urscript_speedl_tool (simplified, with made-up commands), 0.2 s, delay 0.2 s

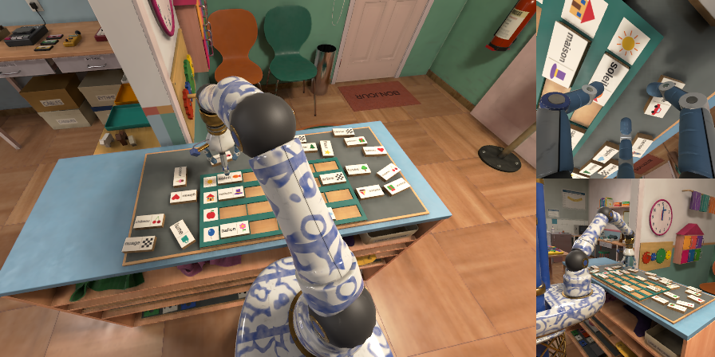R -149 594 536, 0 100 0, -24 0 97, 65, tips 0 -42 147, 35 21 146, -34 20 146. Base. Camera 663, 0 79 62, 100 0 0

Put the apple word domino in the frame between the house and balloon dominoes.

speedl(in_tool([0.009, 0.141, 0.039, 0.02, 0.02, -0.35]), a=5)
rq_move(137)
set_thumb([0.000, 0.000, 0.000])
set_index([0.000, 0.000, 0.000])
set_middle([0.000, 0.000, 0.000])
set_base([0.000, 0.000, 0.00])
